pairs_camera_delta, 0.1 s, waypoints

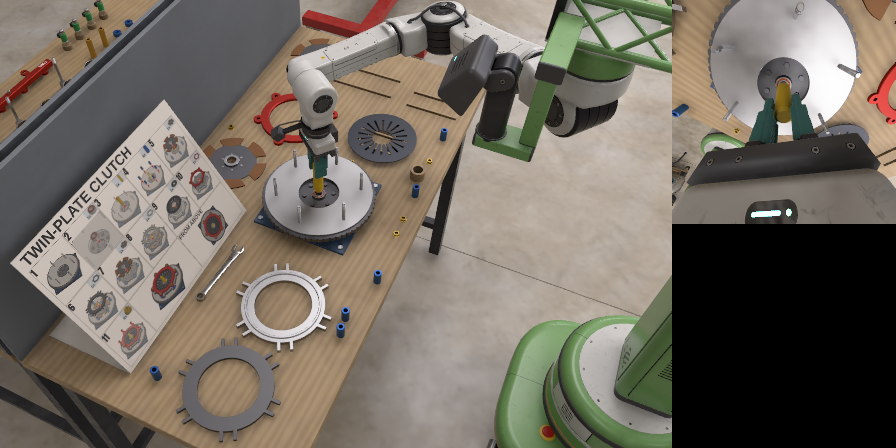R -42 -131 1526, 0 62 79, -43 -71 56, 22. Base. Camera 1250, 0 -62 -79

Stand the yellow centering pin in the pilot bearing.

position x=+1 y=+3 z=+5 rotation rx=+0.0 ry=+0.0 rz=-0.3 grip=-22 | base forward=-1 left=+0 turn_left=+0.0
